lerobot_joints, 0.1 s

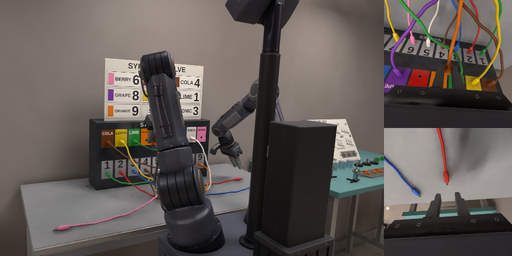R joints -6 38 -15 86 -50 61 111, 528 -380 79, 1 -53 -85, 100 2 0, 29. L joints -34 27 -7 90 -41 51 53, 553 71 224, 52 6 -85, -12 99 0, 14. Torso joints 501. Base. Camera -673 622 475, 85 -51 -14, -51 -86 5
{"right_j1.pos": -6.3, "right_j2.pos": 38.3, "right_j3.pos": -15.0, "right_j4.pos": 86.3, "right_j5.pos": -50.0, "right_j6.pos": 61.5, "right_j7.pos": 111.0, "right_grip.pos": 27, "left_j1.pos": -34.4, "left_j2.pos": 26.9, "left_j3.pos": -6.8, "left_j4.pos": 90.2, "left_j5.pos": -41.3, "left_j6.pos": 51.2, "left_j7.pos": 53.0, "left_grip.pos": 13, "t1.pos": 500.7, "forward.pos": 0.0, "left.pos": 0.0, "turn_left.pos": 0.0}

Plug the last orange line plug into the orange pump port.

{"right_j1.pos": -5.9, "right_j2.pos": 40.1, "right_j3.pos": -15.7, "right_j4.pos": 86.0, "right_j5.pos": -49.4, "right_j6.pos": 61.0, "right_j7.pos": 113.4, "right_grip.pos": 27, "left_j1.pos": -30.9, "left_j2.pos": 29.2, "left_j3.pos": -4.7, "left_j4.pos": 87.3, "left_j5.pos": -39.3, "left_j6.pos": 48.3, "left_j7.pos": 45.5, "left_grip.pos": 0, "t1.pos": 500.8, "forward.pos": 0.1, "left.pos": 0.0, "turn_left.pos": 0.0}
